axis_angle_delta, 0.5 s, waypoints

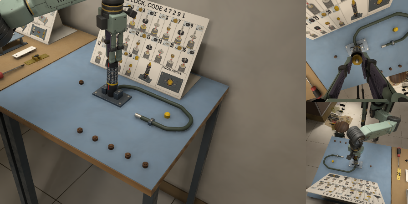R 796 -96 173, 0 0 -100, -35 -94 0, 26. Base. Camera 80 -643 679, 70 37 -61, 52 -85 8

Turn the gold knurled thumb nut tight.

position: 0.0 -0.1 0.0; rotation: 0.00 0.00 -1.00 68.7; gripper: 2.1
base: 0.0 0.0 0.0
